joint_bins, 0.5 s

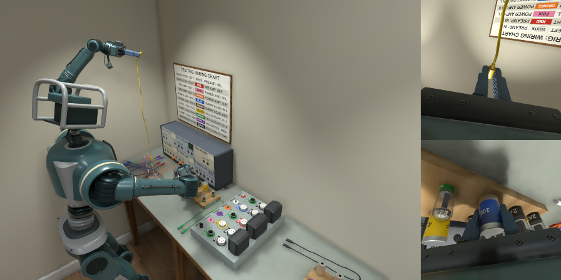R joints 73 20 -102 80 63 -43 28, 548 3 850, 36 36 -86, -71 71 0, 34. L joints -7 133 56 78 141 -55 -2, 439 223 1604, 79 -56 -23, 58 82 0, 10. Torso joints 447. Base. Camera -137 -1056 1779, 56 70 -44, 77 -64 -2

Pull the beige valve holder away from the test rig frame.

125 141 127 160 103 120 155 68 128 128 128 128 128 128 128 0 128 128 128 128
